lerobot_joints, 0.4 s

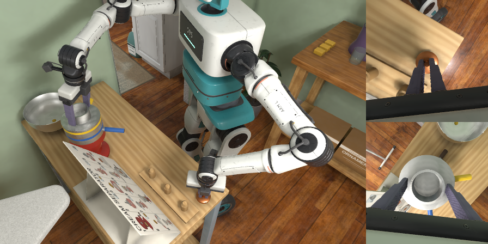R joints 100 -6 -104 48 -83 86 -88, 585 10 254, 14 -11 -98, -62 -78 0, 92. L joints 46 92 -89 122 -103 53 91, 227 376 29, -9 -15 -98, -86 52 0, 12. Torso joints 392. Base. Camera 512 805 1001, -27 -61 -74, -93 37 3
{"right_j1.pos": 100.0, "right_j2.pos": -6.2, "right_j3.pos": -103.8, "right_j4.pos": 48.3, "right_j5.pos": -82.7, "right_j6.pos": 85.9, "right_j7.pos": -88.3, "right_grip.pos": 72, "left_j1.pos": 45.7, "left_j2.pos": 91.7, "left_j3.pos": -89.5, "left_j4.pos": 122.4, "left_j5.pos": -103.2, "left_j6.pos": 52.8, "left_j7.pos": 90.6, "left_grip.pos": 10, "t1.pos": 392.0, "forward.pos": 0.0, "left.pos": 0.0, "turn_left.pos": 0.0}

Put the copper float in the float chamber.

{"right_j1.pos": 103.2, "right_j2.pos": -5.7, "right_j3.pos": -101.9, "right_j4.pos": 47.0, "right_j5.pos": -81.0, "right_j6.pos": 89.2, "right_j7.pos": -89.2, "right_grip.pos": 72, "left_j1.pos": 49.0, "left_j2.pos": 93.6, "left_j3.pos": -84.8, "left_j4.pos": 126.8, "left_j5.pos": -99.5, "left_j6.pos": 59.5, "left_j7.pos": 92.9, "left_grip.pos": 0, "t1.pos": 392.0, "forward.pos": 0.0, "left.pos": 0.0, "turn_left.pos": 0.0}
